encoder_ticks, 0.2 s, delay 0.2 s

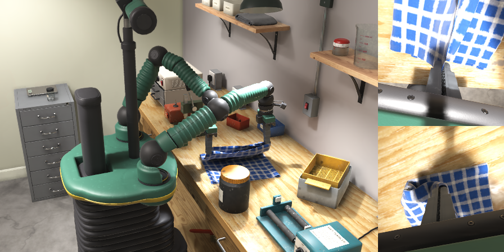R joints 2 58 43 44 -39 82 36, 656 -70 1028, 10 -2 -99, -16 -99 0, 2. L joints 13 26 58 112 -26 57 49, 377 -24 1001, 0 0 -100, -16 -99 0, 3. Torso joints 636. Base. Camera -355 -1656 1964, 33 84 -42, 93 -36 0
2071,2708,2532,2550,1608,2979,2455,2,2194,2339,2711,3324,1751,2691,2603,3,636,0,0,2048

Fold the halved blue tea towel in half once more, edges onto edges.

2069,2671,2531,2541,1616,2997,2451,1,2228,2296,2741,3289,1803,2750,2558,3,636,0,0,2048
